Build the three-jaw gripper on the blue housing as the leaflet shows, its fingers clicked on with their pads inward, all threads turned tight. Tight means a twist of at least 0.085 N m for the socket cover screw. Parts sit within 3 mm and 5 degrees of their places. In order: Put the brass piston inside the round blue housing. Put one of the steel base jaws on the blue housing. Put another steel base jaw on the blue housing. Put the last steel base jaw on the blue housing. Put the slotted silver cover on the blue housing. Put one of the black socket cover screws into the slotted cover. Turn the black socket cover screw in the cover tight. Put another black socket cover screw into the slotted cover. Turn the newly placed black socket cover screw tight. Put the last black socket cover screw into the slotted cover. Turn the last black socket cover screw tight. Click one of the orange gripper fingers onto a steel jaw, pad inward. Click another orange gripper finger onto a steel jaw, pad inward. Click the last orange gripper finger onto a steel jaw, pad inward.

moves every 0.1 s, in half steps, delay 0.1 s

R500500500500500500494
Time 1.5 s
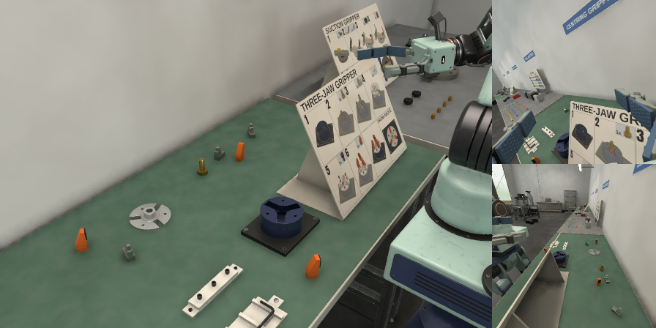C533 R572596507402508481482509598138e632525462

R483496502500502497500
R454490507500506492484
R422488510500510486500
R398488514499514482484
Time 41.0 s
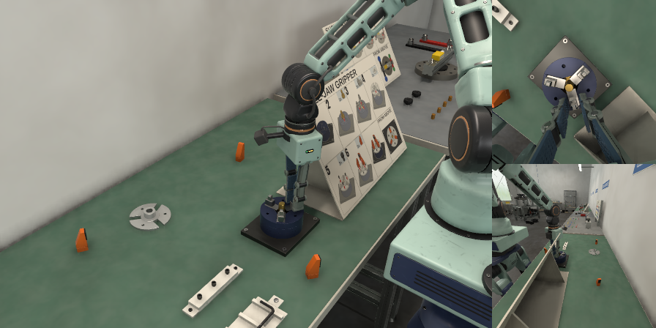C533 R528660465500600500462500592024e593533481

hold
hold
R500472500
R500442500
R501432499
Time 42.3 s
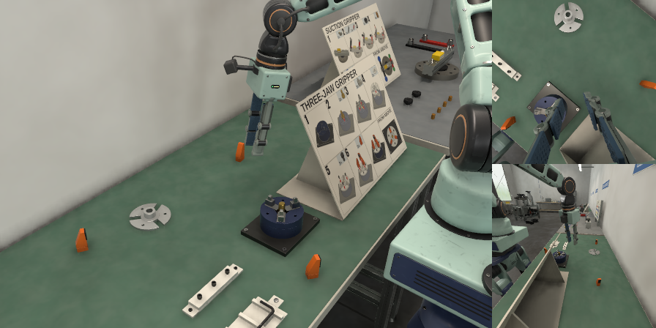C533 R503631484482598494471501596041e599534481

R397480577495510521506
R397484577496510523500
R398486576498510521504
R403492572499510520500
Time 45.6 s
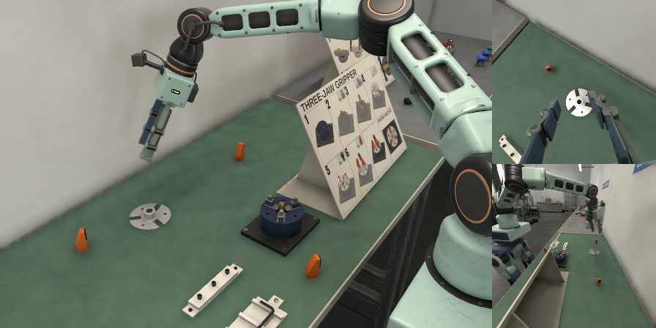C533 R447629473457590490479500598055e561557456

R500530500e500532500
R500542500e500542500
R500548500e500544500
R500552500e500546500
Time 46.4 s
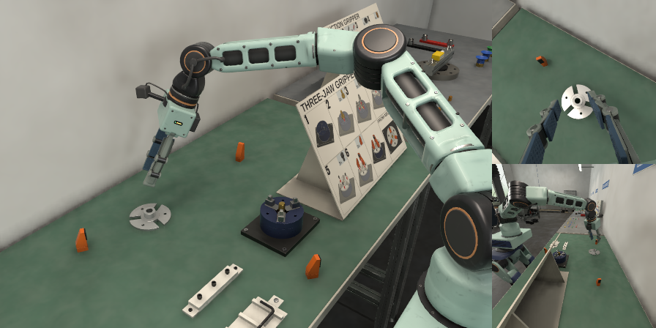C533 R447647473457590490479500598055e561574456

R500542500e500544500
R500544500e500544500
R500542500e500542500
R500538500e500540500
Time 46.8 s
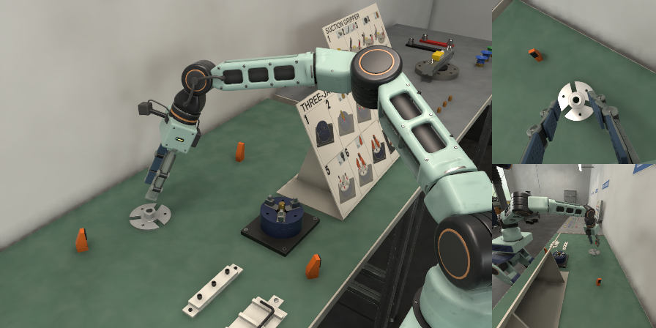C533 R447657473457590490479500598055e561583456

R500530500e502536499
R500518500e500526497
hold
hold
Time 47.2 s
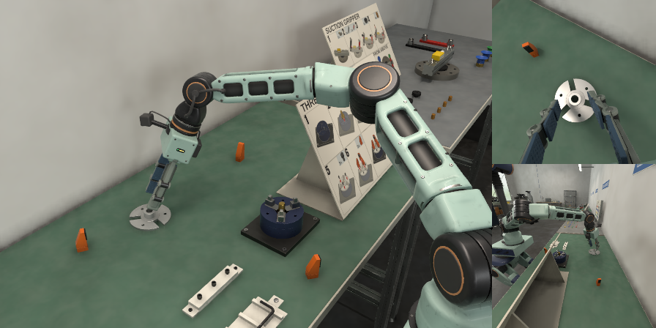C533 R447662473457590490479500598055e561591456

hold
hold
hold
R492522499500500500491
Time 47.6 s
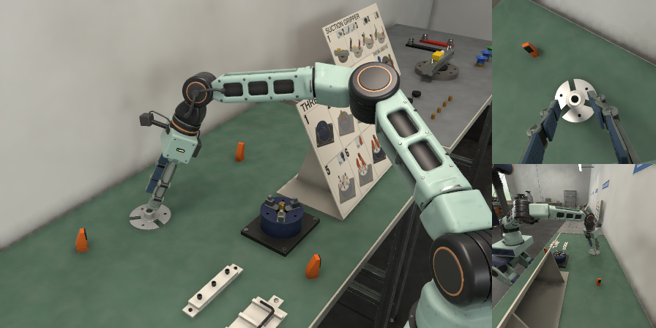C533 R447662473457590490479500598055e561591456

R485540497500500500487
R483542496
R487534498
R490520498
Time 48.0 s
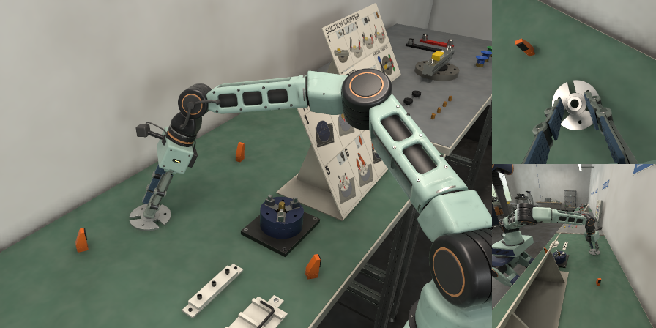C533 R444670472457590490479501598042e558595456

R494510500
hold
hold
R500500500500500500460
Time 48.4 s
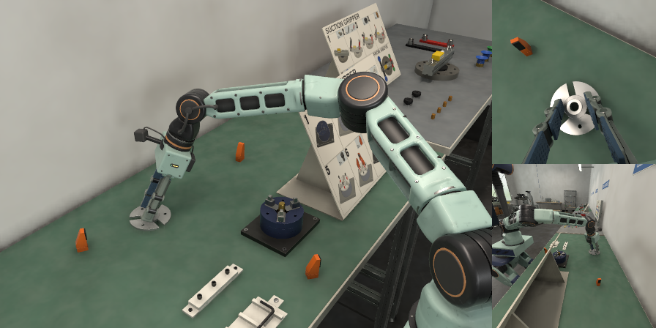C533 R443672472457590490479500598042e557596456

R500500500500500500460
R500500500500500500460
hold
hold
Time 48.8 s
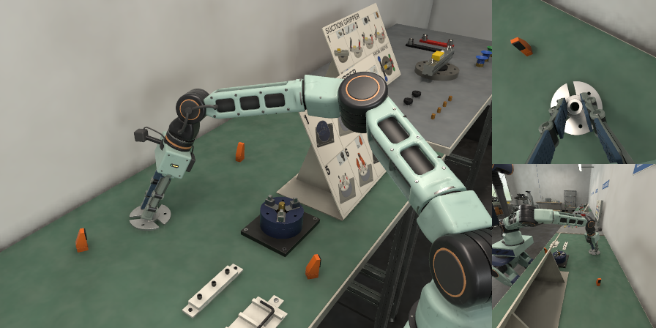C533 R443672472457590490479500598028e557596456

hold
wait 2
R500492500
R504484499
R519472497500508500500
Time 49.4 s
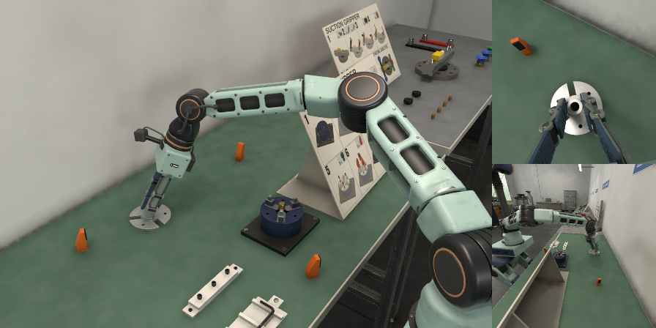C533 R443671472457590490479500598027e557595456

R539464496500518500500
R566458491500524500500
R587460488500530500500
R603462488499534498500
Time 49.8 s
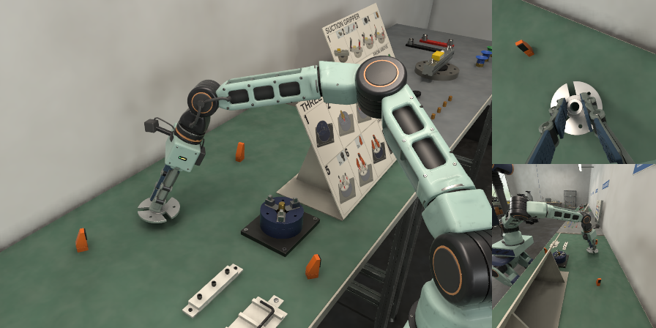C533 R451664471456590496491500600027e566586455

R610464487499536498500
R612468486499536498500
R612470486497536497500
R609472486497536497500
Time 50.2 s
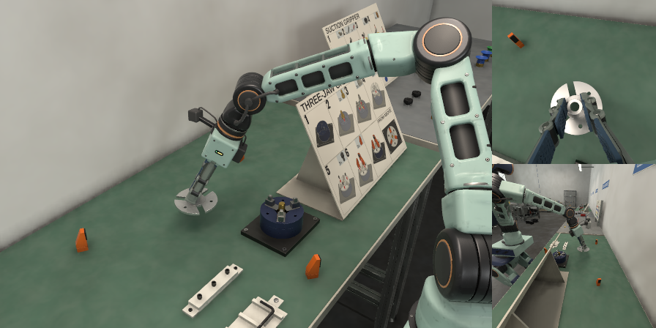C533 R475656468456589509518499598027e587565444

R610474487499536498500
R612474486499536498500
R613476487499536498500
R600484488499532498500
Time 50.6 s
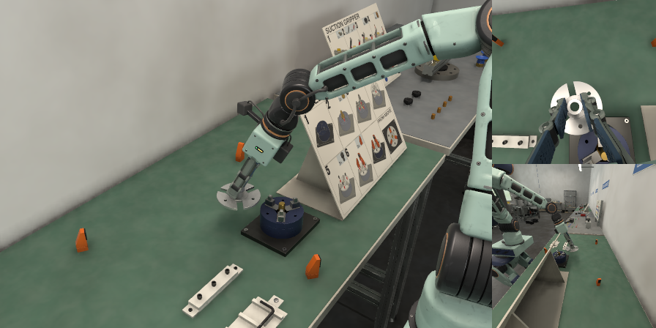C533 R503649464461589522548500588027e604546417

R589492490497526497500
R564500492499514498500
R539504496
R516506500
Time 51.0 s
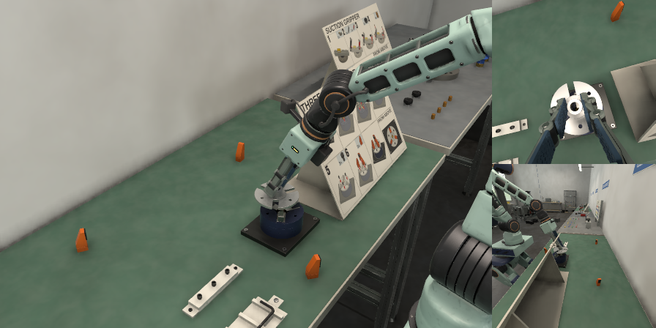C533 R520649462465590527561500579027e612543406

R506506500499500498500
R500504500
hold
hold
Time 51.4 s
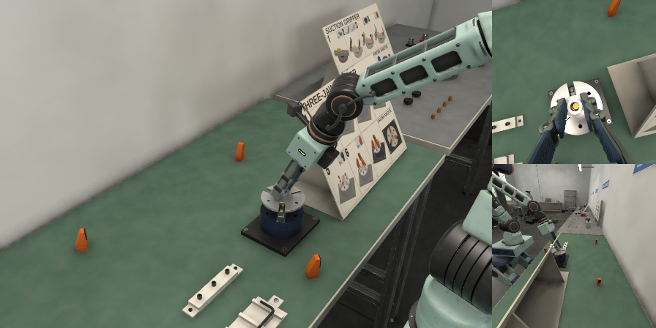C533 R521650462465590527561500579027e612544406

hold
R500502500
R500506500
R500510500
R500510500
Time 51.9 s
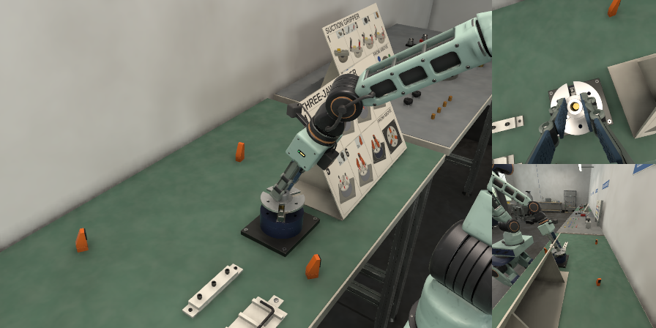C533 R521651462465590527561500579027e611544406

R500510500
R502510499
R502510499
R501510502
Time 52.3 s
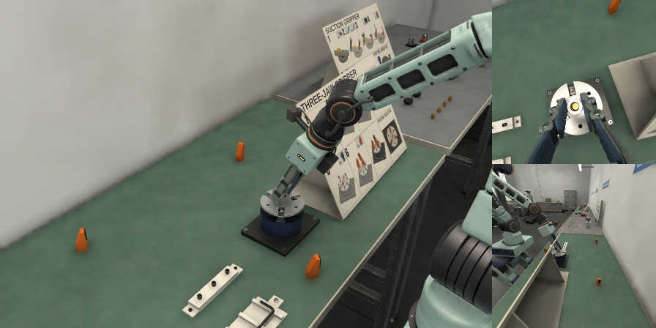C533 R521653462465590527561500579027e610543407

R500512500e487494500
R500512500
R500512500
R500510500
